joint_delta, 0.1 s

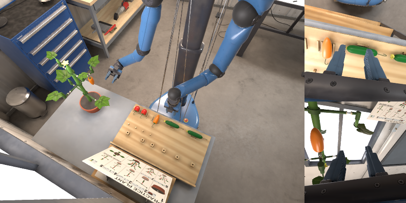R joints 90 5 44 98 -109 -151, 289 -470 186, 94 15 31, -3 93 -37, 42. L joints -37 -3 100 -1 -97 33, 352 15 123, 1 0 -100, 7 100 1, 41. Torso joints 825. Base. Camera 859 90 1158, -45 -19 -87, -36 93 -2

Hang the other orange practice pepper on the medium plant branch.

R466503493448477414500 L460565388500547535500 B500500500
